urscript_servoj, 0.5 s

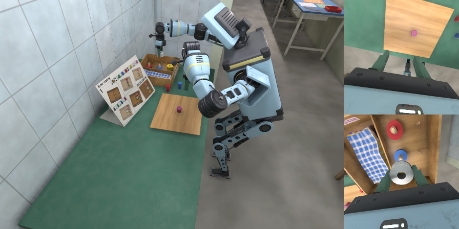R joints 130 19 -104 36 105 -92 16, 694 -274 159, 0 1 -100, -1 -100 -1, 54. L joints 140 62 -77 122 115 -111 66, 382 286 283, 0 1 -100, 1 -100 -1, 65. Torso joints 372. Base. Camera 282 1204 912, 14 -72 -68, -97 -22 3
servoj([2.2622, 0.3322, -1.8130, 0.6252, 1.8302, -1.5976, 0.2851]) # right
rq_move(129) # right
servoj([2.4402, 1.0777, -1.3404, 2.1238, 2.0124, -1.9322, 1.1566]) # left
rq_move(105) # left
set_torso([0.372])
set_base([0.000, 0.000, 0.0000])

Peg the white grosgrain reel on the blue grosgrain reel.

servoj([2.2422, 0.2627, -1.8080, 0.4877, 1.8211, -1.6098, 0.2212]) # right
rq_move(139) # right
servoj([2.4394, 1.0789, -1.3403, 2.1233, 2.0123, -1.9316, 1.1551]) # left
